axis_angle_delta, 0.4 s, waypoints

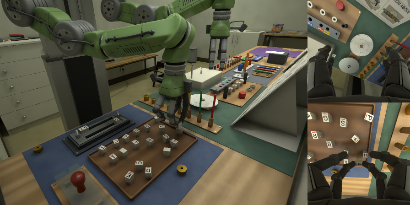R 518 75 872, 1 -1 -100, -17 99 -1, 46, tips 18 -31 131, 18 31 130, -18 16 149, -18 -16 148. L 466 365 995, 0 0 -100, 57 -82 0, 126, tips 18 74 147, 18 -74 147, -18 -74 147, -18 74 147. Base. Camera 842 -270 1172, -69 57 -45, 65 76 -3

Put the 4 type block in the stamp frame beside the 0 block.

right position: -8.3 -6.5 0.2; rotation: -0.05 0.02 -1.00 35.8; gripper: 4.6; thumb: 0.0 0.0 -0.1; index: 0.0 0.0 0.0; middle: 0.0 -0.6 -0.2; ring: 0.0 0.6 -0.2
left position: 0.0 -0.1 0.1; rotation: 0.36 -0.93 -0.07 0.1
base: 0.0 0.0 0.0
